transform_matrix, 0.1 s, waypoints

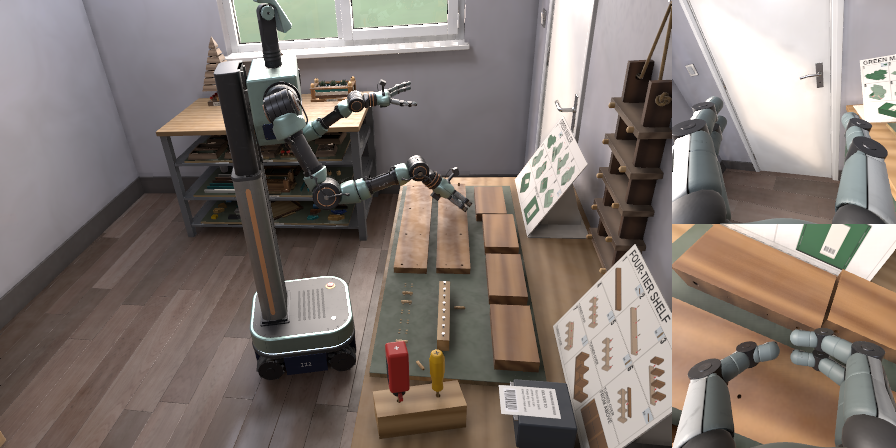R 660 -321 857, 71 -1 -71, 16 -97 18, 10, tips 0 -13 127, 12 14 130, -12 14 131. L 586 271 1089, 100 -3 2, -2 -97 -24, 126, tips 0 75 145, 12 -74 147, -12 -74 147. Base. Camera 181 -1912 1784, 1 86 -51, 99 -7 -10
right matrix: 0.687 0.164 0.708 0.660 0.241 -0.971 -0.009 -0.321 0.685 0.177 -0.706 0.857; gripper: 0.010; thumb: 0.000 -0.013 0.127; index: 0.012 0.014 0.130; middle: -0.012 0.014 0.131
left matrix: -0.021 -0.021 1.000 0.586 -0.238 -0.971 -0.026 0.271 0.971 -0.238 0.015 1.089; gripper: 0.126; thumb: 0.000 0.075 0.145; index: 0.012 -0.074 0.147; middle: -0.012 -0.074 0.147
base: 0.000 0.000 0.000

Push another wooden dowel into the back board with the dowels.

right matrix: 0.695 0.166 0.699 0.656 0.251 -0.968 -0.020 -0.322 0.673 0.189 -0.715 0.835; gripper: 0.015; thumb: 0.000 -0.018 0.131; middle: -0.012 0.013 0.130
left matrix: -0.019 -0.022 1.000 0.587 -0.239 -0.971 -0.026 0.270 0.971 -0.240 0.013 1.088
base: 0.001 0.000 0.000
